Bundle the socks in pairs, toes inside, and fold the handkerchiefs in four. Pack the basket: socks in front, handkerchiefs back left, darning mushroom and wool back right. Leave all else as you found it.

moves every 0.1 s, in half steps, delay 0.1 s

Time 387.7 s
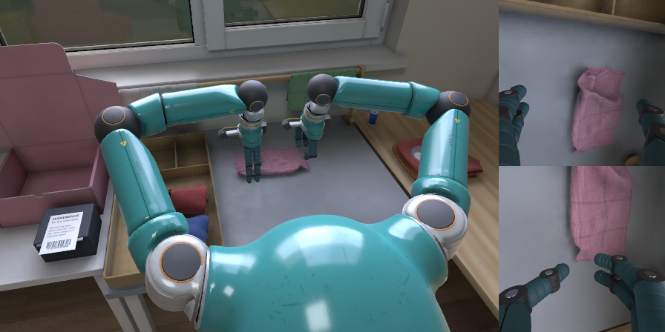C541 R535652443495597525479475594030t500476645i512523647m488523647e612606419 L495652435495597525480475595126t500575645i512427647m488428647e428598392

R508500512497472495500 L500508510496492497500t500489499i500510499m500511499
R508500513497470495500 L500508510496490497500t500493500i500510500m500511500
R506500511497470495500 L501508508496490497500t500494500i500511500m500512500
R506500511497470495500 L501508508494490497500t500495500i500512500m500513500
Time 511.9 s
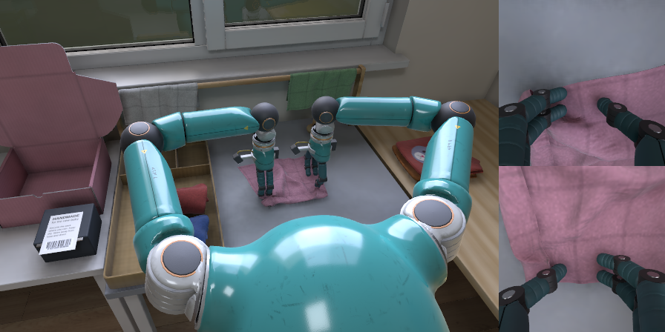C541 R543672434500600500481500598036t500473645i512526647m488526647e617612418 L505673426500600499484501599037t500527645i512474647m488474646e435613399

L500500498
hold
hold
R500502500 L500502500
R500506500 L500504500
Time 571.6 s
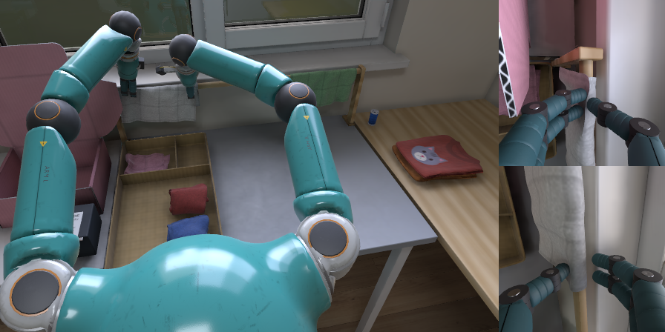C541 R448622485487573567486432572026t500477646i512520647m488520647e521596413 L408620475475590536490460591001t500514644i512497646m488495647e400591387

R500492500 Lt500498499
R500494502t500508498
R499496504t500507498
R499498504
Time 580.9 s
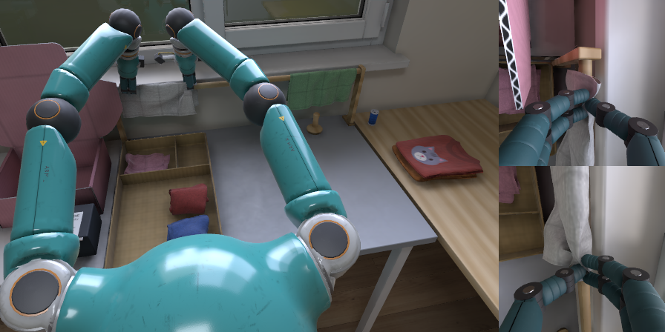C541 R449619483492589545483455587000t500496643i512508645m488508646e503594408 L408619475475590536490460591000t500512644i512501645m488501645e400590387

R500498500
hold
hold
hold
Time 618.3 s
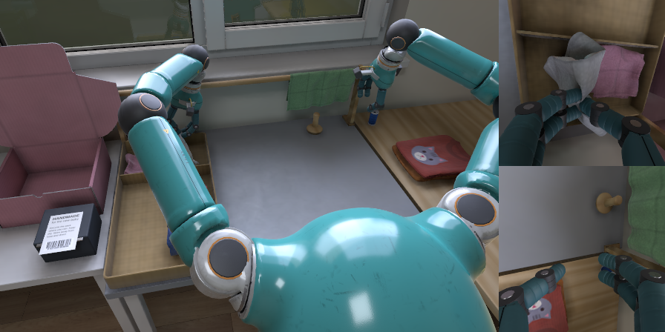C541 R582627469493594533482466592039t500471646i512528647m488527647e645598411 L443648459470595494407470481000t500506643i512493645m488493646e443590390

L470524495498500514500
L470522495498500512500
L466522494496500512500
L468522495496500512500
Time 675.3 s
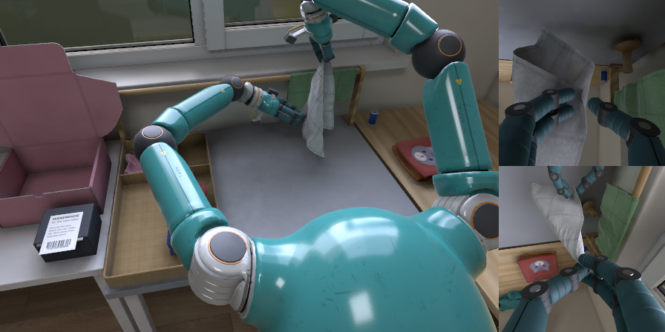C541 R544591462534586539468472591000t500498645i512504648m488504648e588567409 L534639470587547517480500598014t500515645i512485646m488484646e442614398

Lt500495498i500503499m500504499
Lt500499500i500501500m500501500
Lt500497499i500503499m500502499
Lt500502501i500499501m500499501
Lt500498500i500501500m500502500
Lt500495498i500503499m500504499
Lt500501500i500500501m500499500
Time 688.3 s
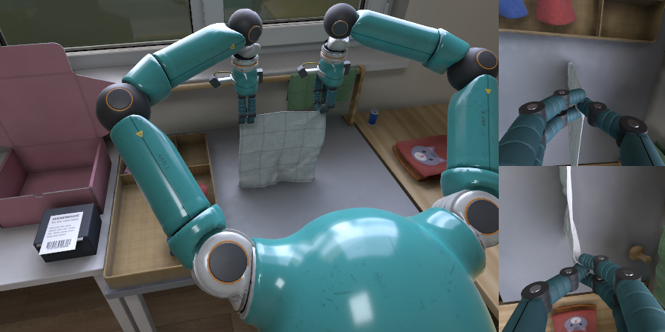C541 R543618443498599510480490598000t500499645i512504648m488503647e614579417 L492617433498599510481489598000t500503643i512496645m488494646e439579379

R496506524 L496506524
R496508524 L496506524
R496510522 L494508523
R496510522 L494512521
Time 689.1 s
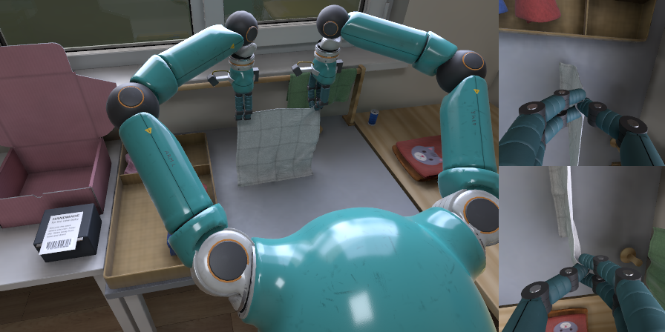C541 R541621452498599510480489597000t500499645i512504648m488502647e610582419 L490621442498599510481490598000t500503643i512496645m488494646e442581383

R497516520 L495514519
R497514520 L497516520
R497514520 L497516518
R497516518 L497516518
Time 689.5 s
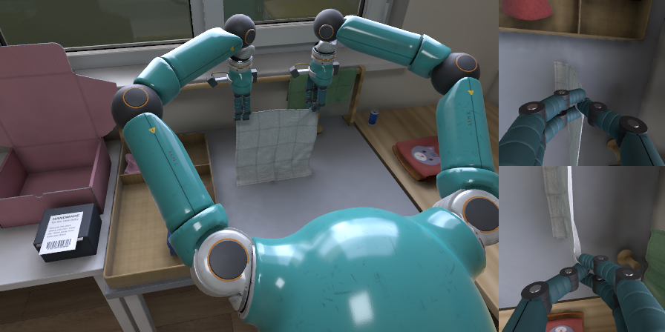C541 R540625457498599510480489598000t500499645i512504648m488502647e608584421 L489625447498599510481490598000t500503643i512496645m488494646e443583386

R497518516502500500500 L495518517
R497518516 L495520515
R497520516 L497520516502500500500
R497520516 L497518516
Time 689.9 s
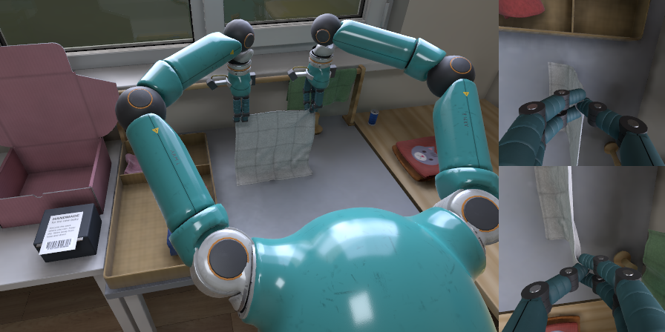C541 R539629460498599511481489597000t500499645i512504648m488502647e607586422 L489629450498599510481489598000t500503643i512496645m488494646e443585387

R497518516502500500500 L497518516
R497518516 L495520515
R498520514 L496520513502500500500
R498520514 L498518514
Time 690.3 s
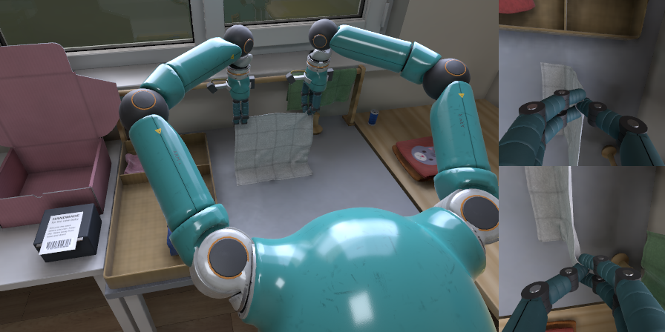C541 R539633464498599512481488597000t500499645i512504648m488502647e606588423 L488633454498599511481489598000t500503643i512496645m488494646e444587389

R497520516502500500500 L498518514
R497520516 L497520516
R497520516e493506503 L497520516502500500500
R497518516e494504501 L497520516
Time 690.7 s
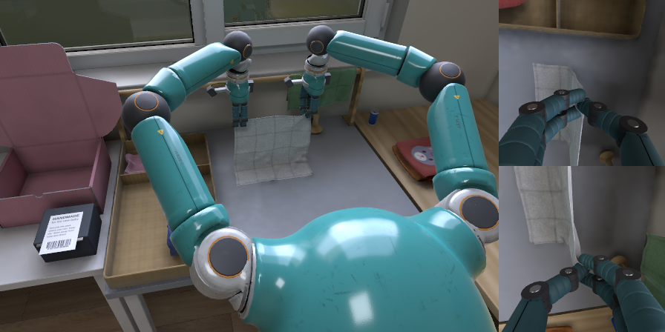C541 R538637467498599513481487597000t500499645i512504648m488502647e605591425 L487637457498599512481488597000t500503643i512496645m488494646e444590391

R495518515502500500500 L495520515
R497520516 L495518515
R497520516 L495518515502500500500
R498518514 L497520516
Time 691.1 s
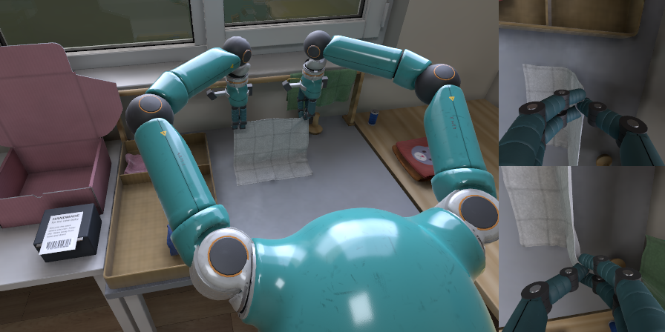C541 R537641471498599513481487597000t500499645i512504648m488502647e603592425 L487641461498599512481487597000t500503643i512496645m488494646e445592392

R498518514502500500500 L498518514
R498516512 L498516512
R498512510 L498512510
hold
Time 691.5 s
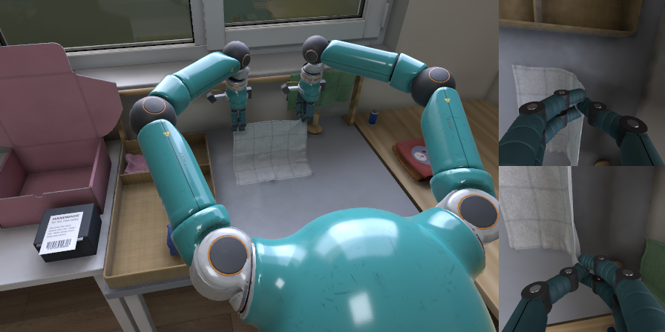C541 R537645474498599514481486597000t500499645i512504648m488502647e602595426 L486645464497599513481487597000t500503643i512496645m488494646e446594394

hold
hold
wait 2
L498500500
hold
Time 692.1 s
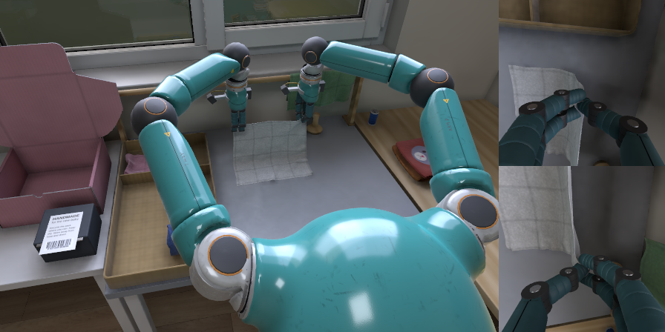C541 R537646474497599514481486597000t500499645i512504648m488502647e602595427 L486646464497599513481487597000t500503643i512496645m488494646e446595394

hold
hold
R501504496502500500500 L501502494502500500500
R502506488 L502506488504500501500
R503508484504500501500 L501508484506500501500
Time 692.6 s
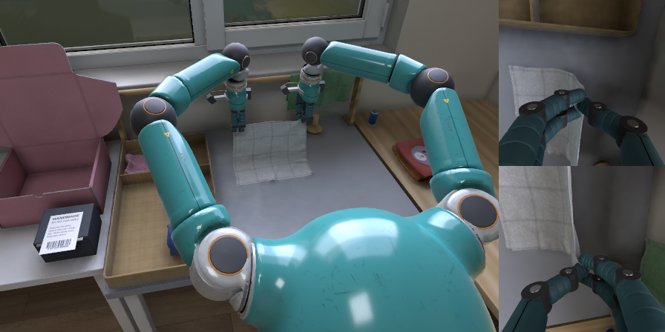C541 R537646474497599515481485597000t500498645i512504648m488502647e602595427 L486646464497599514481486597000t500503643i512496645m488494646e446595394

R503510482506500501500 L501510482506500501500
R503510480506500501500 L503510480504498501500
R501510480504500501500 L503510480504500501500e486492487
R501510480504500501500 L501510482506500501500
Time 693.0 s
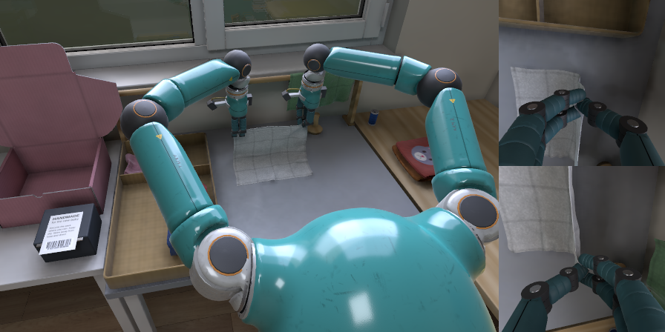C541 R537648470497598518481482596000t500498645i512504648m488502647e606595426 L486648460497598518481482596000t500503643i512496645m488494646e442594391

R501512480506498501500 L503510482506500501500
R503512480506500501500 L503512480504500501500
R503510480506500503500 L503510480506500501500
R501510480506500501500e513492494 L501510480506500501500
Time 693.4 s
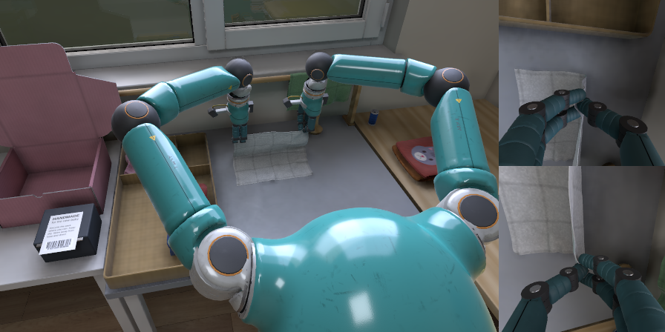C541 R538651466496597522481477596000t500498645i512504648m488502647e610594426 L487651456496598522481478596000t500503643i512496645m488494646e438593388

R503510480506500501500 L501510480506500501500
R501510480506500501500 L501510482506500501500
R501510480506500501500 L503510482506500501500
R501510482506500501500 L503510480506500501500
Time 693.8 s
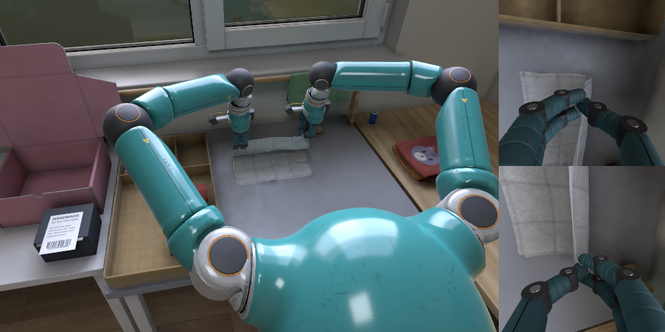C541 R538653462495596527481473594000t500498645i512504648m488502647e613593424 L487653452495596526481473594000t500503643i512496645m488494646e435593386

R503510482506500501500 L503510480506500501500
R503512482506500501500 L501512482506500501500
R501514482506500501500 L501514484506500501500
R501514482506500501500 L503516484506500501500
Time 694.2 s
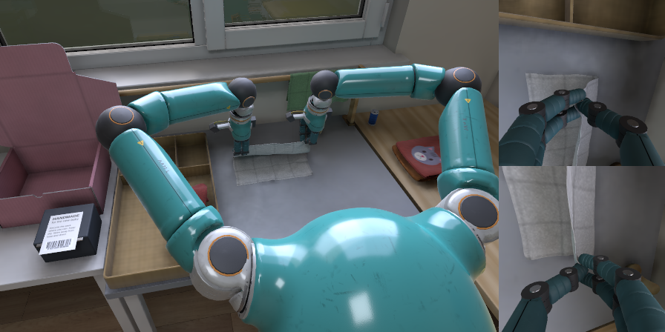C541 R539655458494595531482468593000t500498645i512504648m488502647e615593424 L488655448494595531482468593000t500503643i512496645m488494646e432593384

R503514484504500503500 L503516484506500501500
R503516484506500503500 L501514484506500501500
R501516484506498501500 L501514484504500501500
R501514484506498501500 L501516484506500503500e497498495
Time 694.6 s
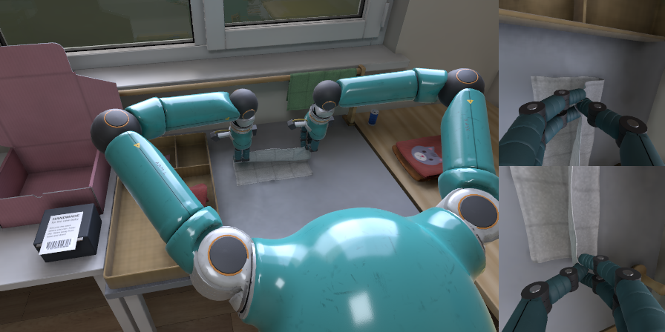C541 R539658454493593535482464592000t500498645i512504648m488502647e617594424 L488658444493593536482464591000t500503643i512496645m488494646e430594382

R501514484506500501500 L503516484506500503500e497496495
R503516484506500501500 L502516486506500501500e497498495
R501516484506500501500e500496498 L500516486506500501500e494504497
R500518486508500501500 L500518486508500501500
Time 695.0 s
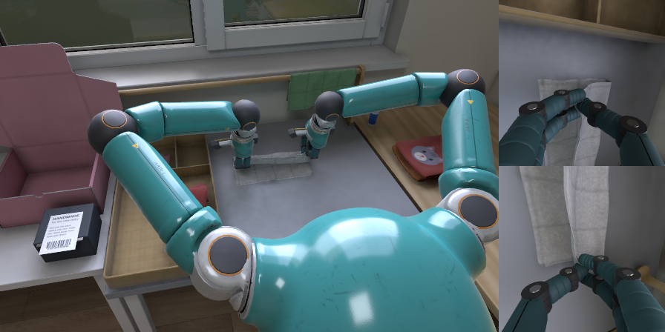C541 R539662451492592539482460590000t500498645i512504648m488502647e618595424 L488662441492592539482460590000t500503643i512496645m488494646e429594381

R500518486508500501500 L502518486508500501500
R502520486508500501500 L502518488508500501500
R502518486508500501500 L502518488508500501500
R500518486508500501500 L500518488506500501500
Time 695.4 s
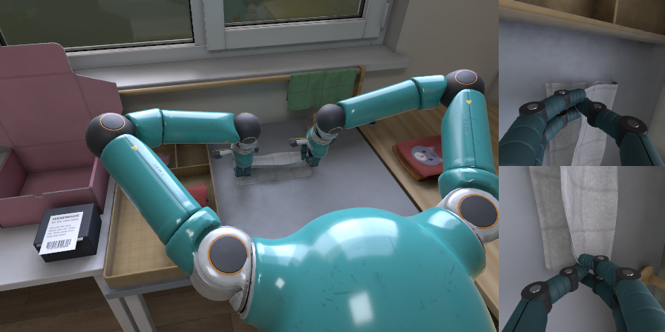C541 R540666448491589545483454587000t500498645i512504648m488502647e617595424 L489666439491589545483454587000t500503643i512496645m488494646e428596381

R500518486508500501500 L500518488506500501500
R500518486506500501500 L500518486508500501500
R502518488506500501500 L502518486508500501500
R502514488506500501500 L502514490
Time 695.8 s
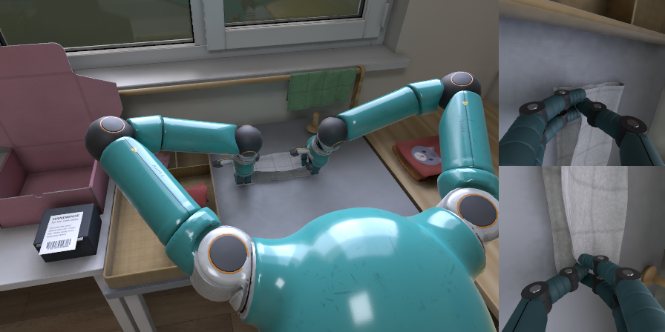C541 R540670445490586550483449585000t500498645i512504648m488502647e616597425 L489670436490586550483450585000t500503643i512497645m488494646e427598381

R501510492 L501510492504500501500
R501506496
L500502498
hold
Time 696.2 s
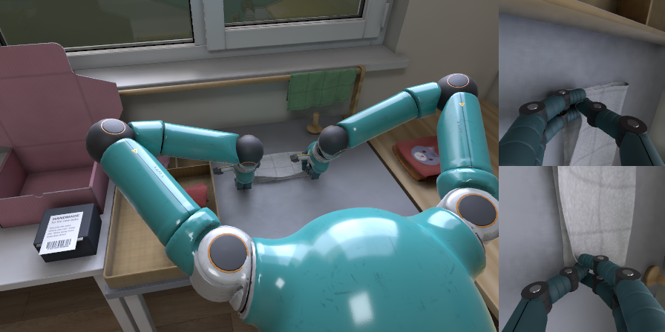C541 R540672443490585552483447583000t500498645i512504648m488502647e616598426 L489672434490585552483447583000t500503643i512497645m488494646e427599381

hold
R500498498t500510494i500489494m500491495 L500500498t500494497i500505497m500507497
R501498496t500505497i500493496m500495497 L501498496t500501500i500500499m500502499
R501496494t500491500i500506499m500508500 L501496496t500510502i500492501m500495500
R501496494t500495501i500502499m500504500 L501494494t500510503m500495501
R501496494t500485501i500511499m500514500 L501496494t500516503i500486502m500489501
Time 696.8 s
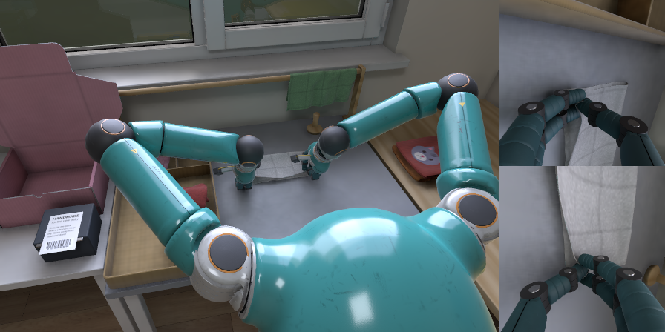C541 R540671442490585552483447583000t500498644i512505647m488502646e616598426 L489671433490585552483447583000t500505643i512495645m488493646e427599381

R501496494t500492501i500505500m500507500 L501496494t500507501i500493501m500495501
R501496494t500488500i500511500m500512500 L501496494t500509500i500491500m500492500
R501496496t500497500i500504500m500503500 L503496494t500503500i500497500m500497500e504490499
R501496496t500491500i500510500m500509500e498494498 L503496496t500507500i500493500m500492500
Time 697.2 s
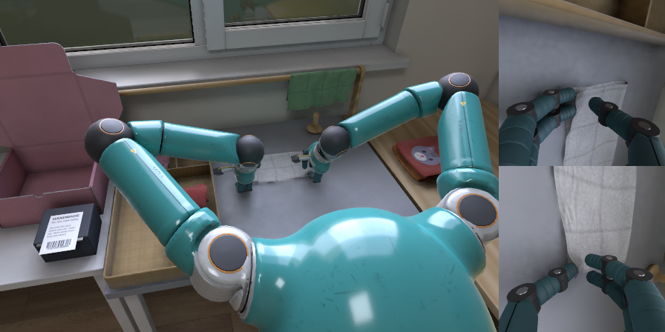C541 R540671441490585552483447583011t500485646i512513646m488514647e616597425 L489670432490585552484447583016t500517646i512484647m488485647e427598381

R501496496e498492498 L501496496i500495500
R501498496e500494498
Lt500501500m500498500
hold
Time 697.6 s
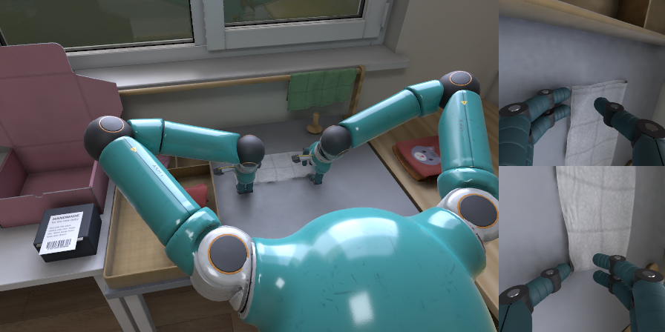C541 R541670440490585552483447583028t500477646i512522646m488522647e616596425 L489670431490585552483447583029t500524646i512478646m488478647e427597380

hold
R502492500t500496500i500504500m500504500 L503484496t500504500i500496500m500496500
R502484498t500495500i500505500m500505500 L503468494
R505476497 L507460497496492497500t500508500i500492500m500492500
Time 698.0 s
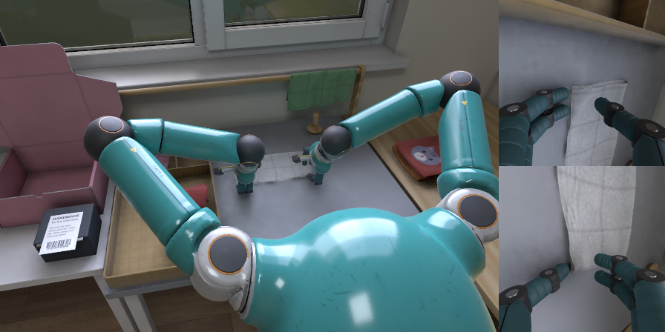C541 R541669440490585552483447583031t500475646i512523647m488523647e616596425 L490669431490585552484447583031t500524646i512477646m488477647e427597380

R507474497 L510464500493484493500
R510474500 L515474505491478490500t500505500i500495500
R512476502 L519482509490472488500
R515478507498500500500 L520486512490468486500e527486519
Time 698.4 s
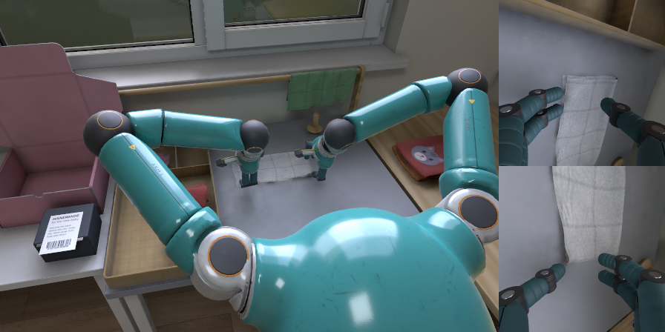C541 R542664440490585552483447583039t500471646i512527647m488527647e619593423 L492661431489587548473451583046t500532646i512469647m488469647e429593380

R517480509496500499500 L521486510490468486500
R519480509496500499500 L521486510488468486500
R520482512496500499500 L520488512488468486500
R522482514496500499500 L518488511490468486500
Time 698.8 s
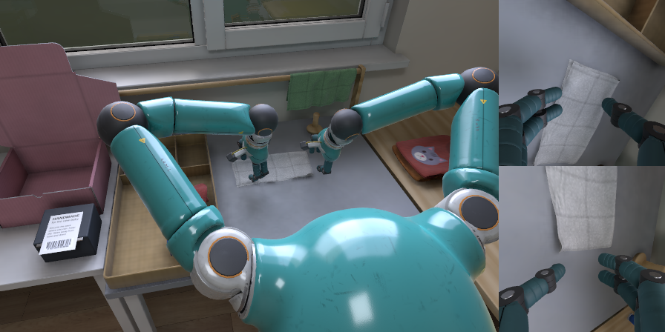C541 R546659441490586550483449584039t500471646i512528647m488528647e624592420 L496658433488592537449462577047t500533646i512468647m488469647e435591384

R522482514496500499500 L518488511490468486500
R522484512496500499500 L518486511488470486500
R522484512496500499500e521492485 L518488511488470486500
R522482512496500499500 L519488509490468486500
